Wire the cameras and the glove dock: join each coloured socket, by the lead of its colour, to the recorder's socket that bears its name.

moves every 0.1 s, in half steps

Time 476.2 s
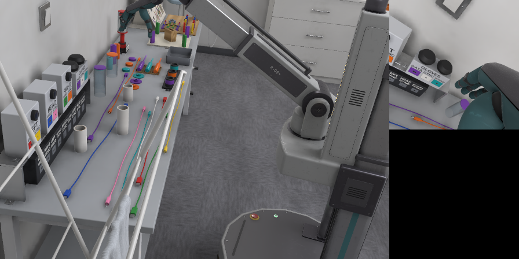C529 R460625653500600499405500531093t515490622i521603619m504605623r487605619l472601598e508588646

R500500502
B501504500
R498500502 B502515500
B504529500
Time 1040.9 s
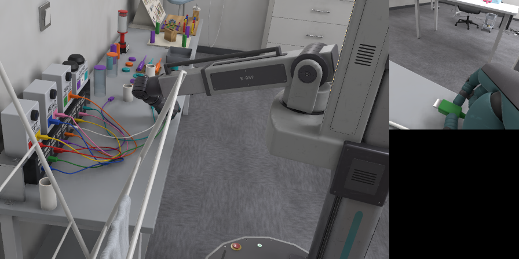C529 R495715669497587550600500507000t518534605i519558604m507531572r492528566l483531557e490665629

R500480500
R497460496500498500500m500501498r500501498
R489442486500490500500
R481428473500482500500
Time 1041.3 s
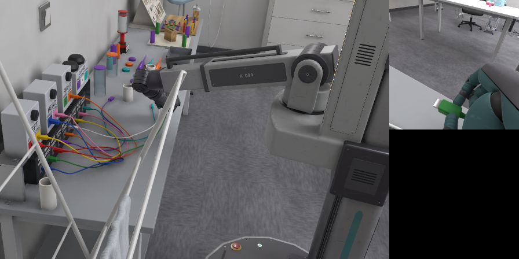C529 R493705666494587549599500512000t518534605i519558604m507532570r492529564l483531556e491658627

R475420458500476500500
R467418449500470500500
R460430444500464502500
R456446441500462502500
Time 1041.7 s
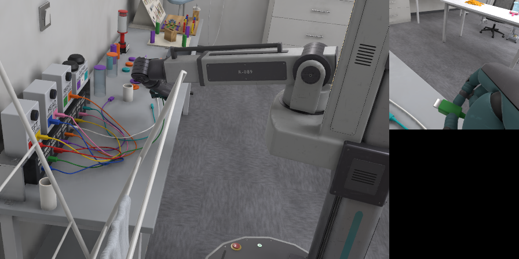C529 R487691657484587547595500531000t518534605i519558604m507533570r492529564l483531556e493643614

R453462437500462500500
R453470437500462500500
R451476439500462500500
R451478439500462500500
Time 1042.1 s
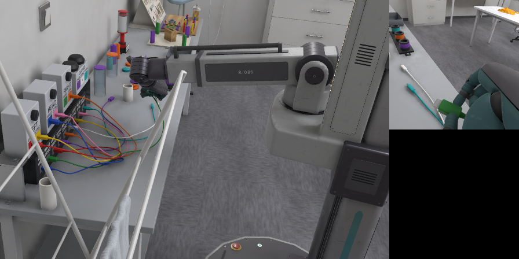C529 R475683641471587540581500559000t518534605i519558604m507533570r492529564l483531556e494637599

R451478439500462500500
R451476439500462502500
R451476439500462502500
R451478439498462500500
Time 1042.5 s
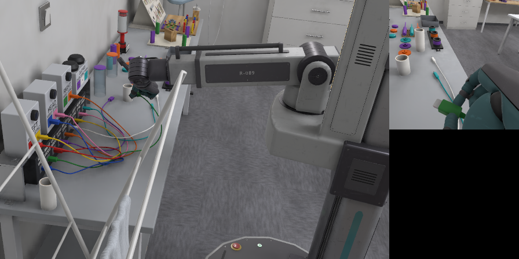C529 R465678627461587531561500579000t518534605i519558604m507533570r492529564l483531556e494633587

R452478441498462500500
R450478443498462500500
R444480446496462503500
R437482454494462503500
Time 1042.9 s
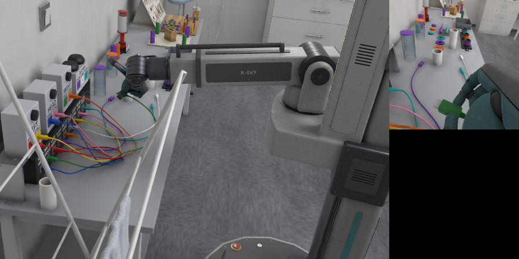C529 R455674616454587519540501591000t518534605i519558604m507533570r492529564l483531556e494629579

R431486461492462503500
R426490470491464506500
R419494477487464506500
R416498484487466506500
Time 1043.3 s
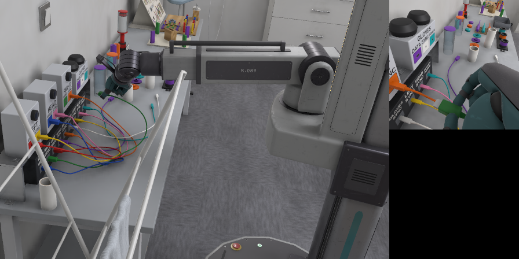C529 R436671607449586498511509599000t518534605i519558604m507533570r492529564l483531556e488626578

R421508491488474504500
R430520495492482503500
R438532502494490503500
R442538508
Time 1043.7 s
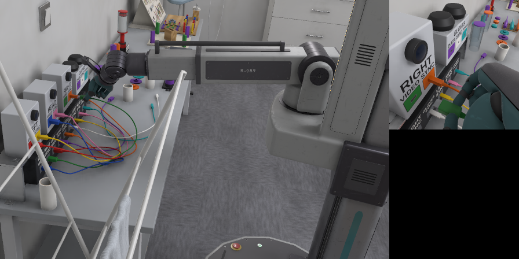C529 R422676605448585488499514599000t518534605i519558604m507533570r492529564l483531556e478628582

R451538508
R461532507
R478520504
hold
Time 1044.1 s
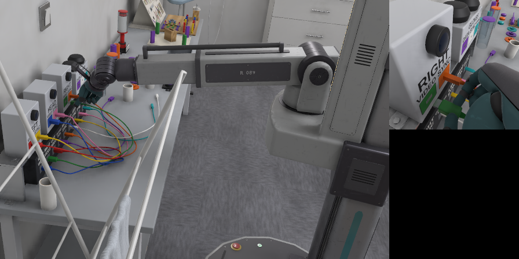C529 R415682605448584488500514599000t518534605i519558604m507533570r492529564l483531556e469634583

hold
hold
hold
hold
R491498506
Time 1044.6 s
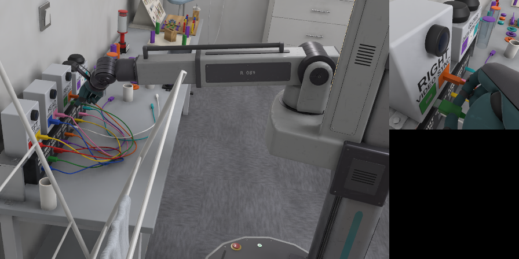C529 R415681606448584488500514599000t518534605i519558604m507533570r492529564l483531556e469634583

R485496507498500500500
R488498504
hold
hold
hold
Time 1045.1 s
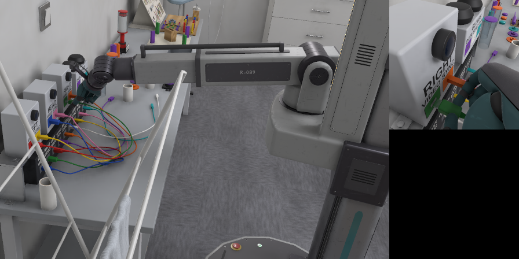C529 R413681606448584487500515599000t518534605i519558604m507533570r492529564l483531556e467633583

R496500503
R494500503
R492500503
R492500503
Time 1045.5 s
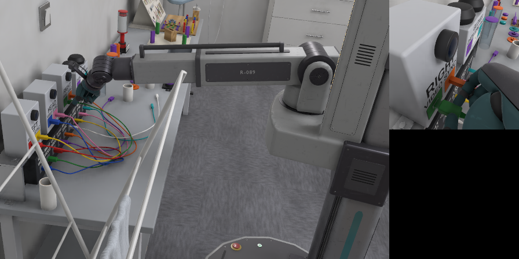C529 R412681606448584487500515599000t518534605i519558604m507533570r492529564l483531556e467634584

hold
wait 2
R496500501t503523484i505479483
R494500499500502500500t503523483
R490500500i505478482
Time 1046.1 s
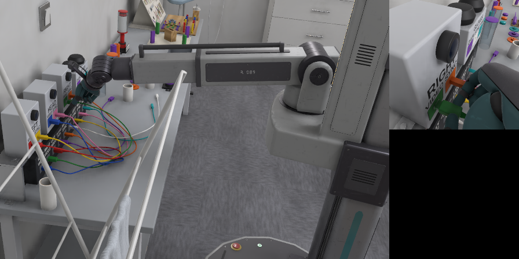C529 R412681606447584487500515599000t517534605i519558604m507533570r492529564l483531556e466634583

R488502500500502500500t504523483
hold
hold
hold
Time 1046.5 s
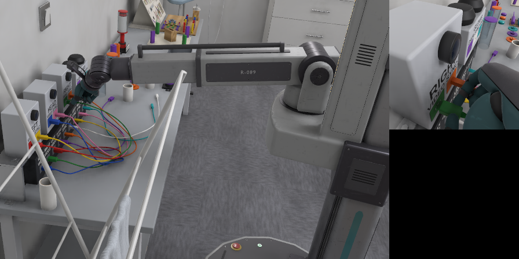C529 R411681606447584488501514599000t517534605i519558604m507533570r492529564l483531556e465634583

R488502500t506528477i507474475
R484502501t506530476i507473474
R478502502t506530475
R478504502i508473473
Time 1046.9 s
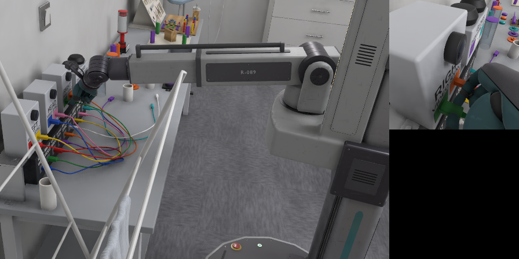C529 R410681606447584488501515599000t516535605i519559604m507533570r492529564l483531556e463634583

R482502501
hold
hold
hold
R492500501t505523483i506477483
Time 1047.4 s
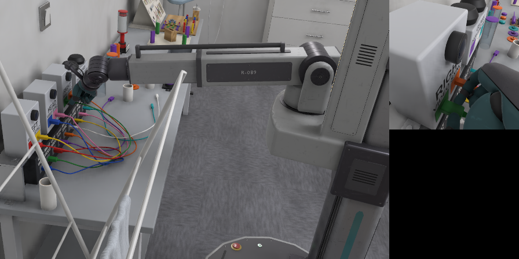C529 R409681606447584489502515599000t516536604i519560603m507533570r492529564l483531556e463634583

R498500502t502509495i502491495
R501500504t499500500i500501500r500500501
R503498504t500499500r500500501
R511484504i500501500r500500499
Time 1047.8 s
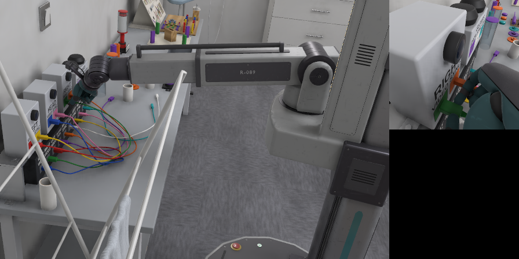C529 R410681606447584488501514599000t516534605i519562604m507533570r492529565l483531557e464634583

R521470507t500499499r500500499
R534458507t500497499i500502500m500500501r499500500
R541452505t500493500i499505501m500501507r500500503l499500504
R551448502t501494501m500502509r499502506l499500506
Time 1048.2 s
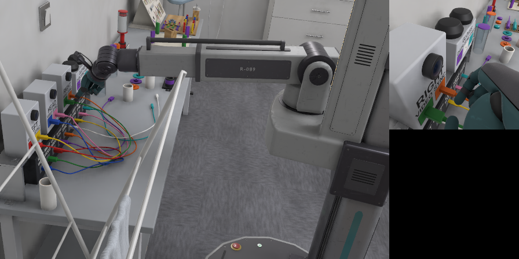C529 R416673607447584488501514599003t516531604i519564604m507533571r492529566l483531557e471626584

R561452500t501497499i499503501m500502509r500501508l500500510
R557460501m499502506r500501505l500500505
R545474503r500501503l501500506
R523486502m500501503r500501503l500501506
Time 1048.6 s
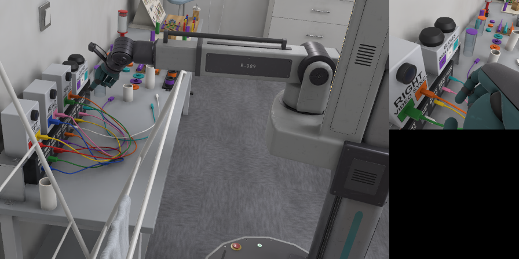C529 R429664606447584488501514599008t517528604i518567605m506535581r492530574l482531566e482619583

Rm500501503l500500504
Rm500501503r499501503l500501502
Rm500501503l500501502
Ri500501501
Rt513506503i499508504m499503507r500500502
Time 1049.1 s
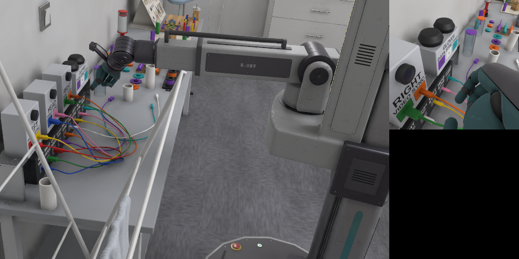C529 R429664606447584488501514599009t517528604i518567605m507536585r491532578l482532570e483619583

Rt535523501i497534507m498523529r499509518l500501505
Rt546541491i503556498m496572536r494546539l492520526
Rt536554477i508557487m498598513r492584530l481557530
Rt510555468i508538484m500588485r491593501l478578509
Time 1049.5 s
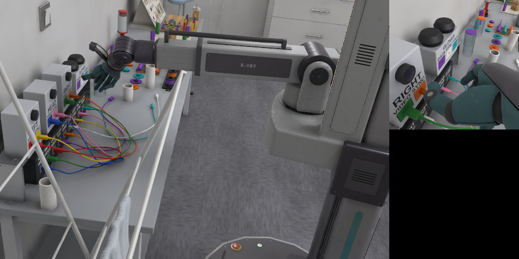C529 R429664606447584488501514599030t565564599i519620607m503599624r485572617l475551596e483619583

Rt491540475i507517489r498563483l485565489
Rt489520485i504506495m501512491r500528483l492534482
Rt494502500i499494506m500494505r501509492l499511490
Rt497486510i492466522m499464520r501486509l500498502
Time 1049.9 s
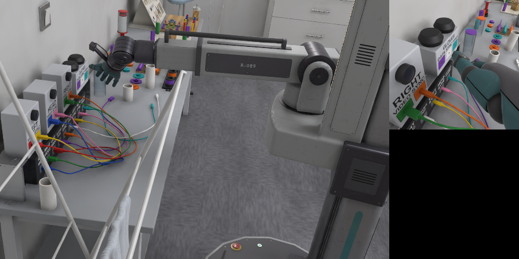C529 R429664606447584488501514599022t559602573i526636597m504643604r483635599l458616585e483619583

Rt489471515i491435526m500418510r503438518l506468517
Rt477461509i495428516m502406484r506410498l515432508
Rt467456498i500445502m503431468r507418472l518428487
Rt476472493m502471473l513448471
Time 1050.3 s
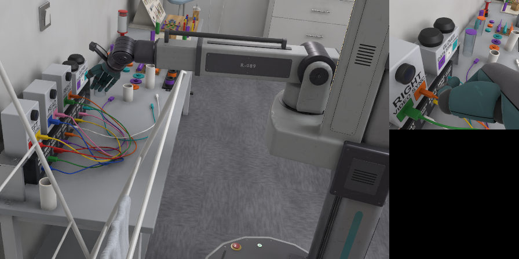C529 R429664606447584488501514599000t537564587i517561622m505546602r489549604l472554597e483619583

Rt486483495i500490498m501491487
Rt493494496m500496493r502495492l505495491
R501500506i500497499r501497492l502498495
R502502522501496496500t499499498i500497499
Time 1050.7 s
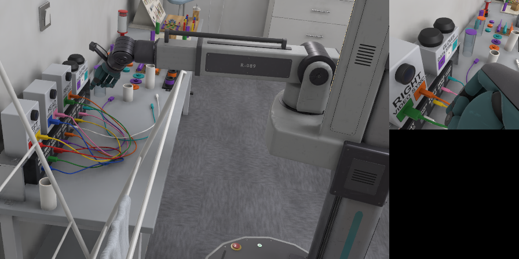C529 R429664607447584488501514599000t522546581i517552620m506536587r491532582l479533574e483619583

R503502544505490491500t499499499r500499496
R504502574508484487500t499499499i500499500
R506502596510480484500
R508504606511480482500
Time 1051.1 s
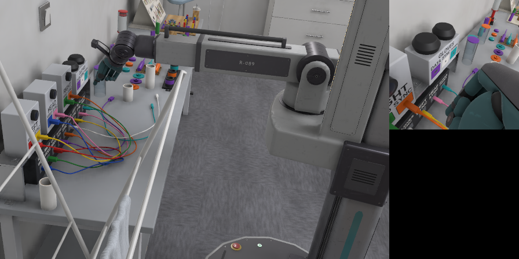C529 R430664620456589487491510599000t522545580i518550619m506536587r491531578l480532571e483618596

R508504606511480482500
R508504606511478482500
R510504606511478482500
R508506606511478482500
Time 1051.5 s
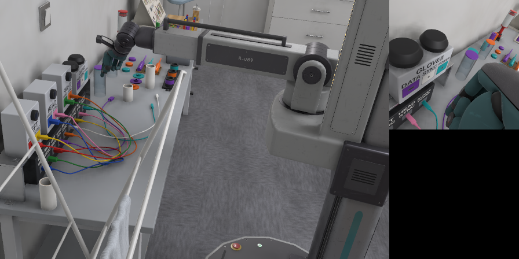C529 R433665643471595489476504597000t522545580i518550619m506536587r491531578l480532571e481617615

R505510603511480484500
R498524600512482486500
R493540594510484486500
R484558584507490491500
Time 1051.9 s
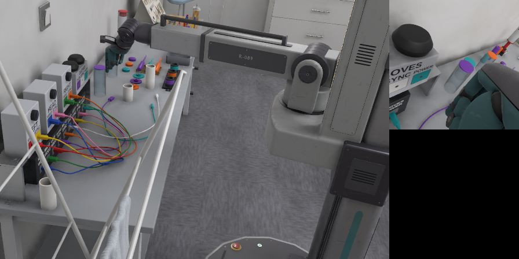C529 R433669662482598492464501593000t522545580i518550619m506536587r491531578l480532571e478621633

R478572573505494495500
R471582560
R470586550
R470586539500500500500
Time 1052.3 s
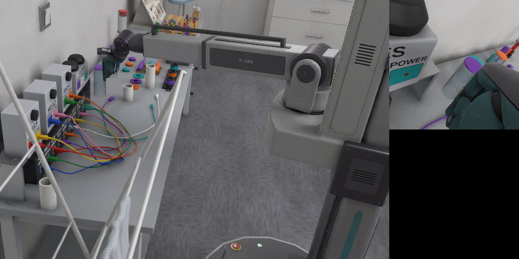C529 R429685677486599494460500592000t522545580i518550619m506536587r491531578l480532571e471635645

R473584533
R479578522
R486570513
R490558504
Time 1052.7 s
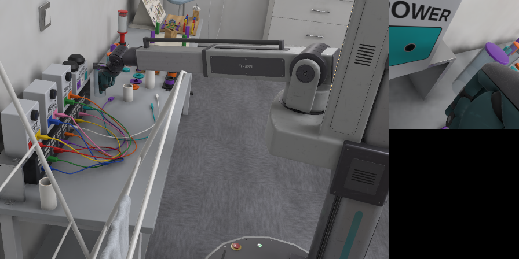C529 R424702683486599494460500592000t522545580i518550619m506536587r491531578l480532571e466650651

R492550501
R494538501
R498530500
R500524500
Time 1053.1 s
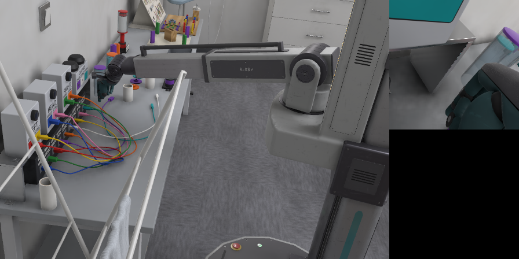C529 R422713683486599494460500592000t522545580i518550619m506536587r491531578l480532571e465658651

R500522500
R500514500
hold
hold
hold
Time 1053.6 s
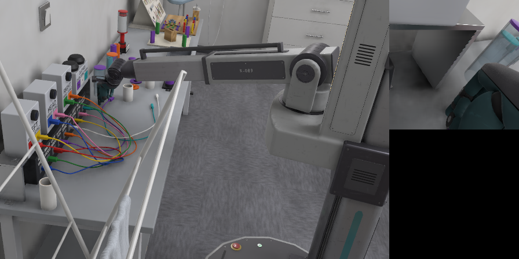C529 R422716683486599494460500592000t522545580i518550619m506536587r491531578l480532571e465660651

R514500498
R529500493
R539500491
R543500491
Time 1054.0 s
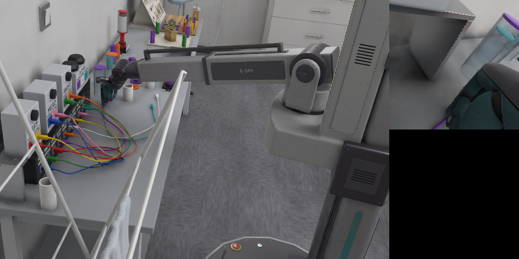C529 R427716682486599494460500592000t522545580i518550619m506536587r491531578l480532571e470660649

R543500491
R541500489
R541500489
R543500491
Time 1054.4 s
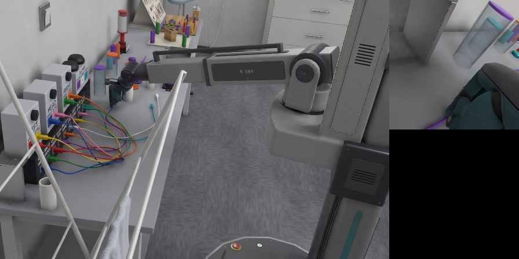C529 R436716679486599494460500592000t522545580i518550619m506536587r491531578l480532571e479660647

R543500491
R543500491
R541500491
R541500491
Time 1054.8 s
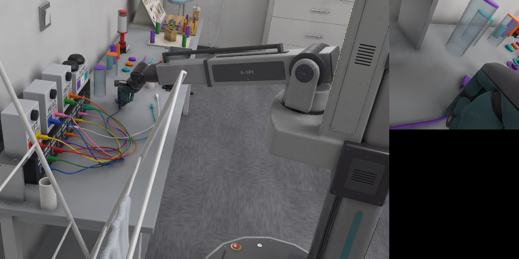C529 R446716677486599494460500592000t522545580i518550619m506536587r491531578l480532571e488659644

R541500489
R541500489
R543500491
R543502491
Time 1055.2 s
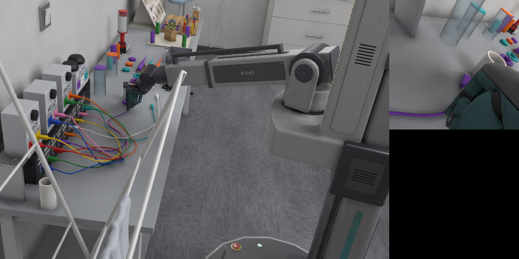C529 R455716675486599494460500592000t522545580i518550619m506536587r491531578l480532571e497659642

R543502491
R537498492
R523488494
R506478499
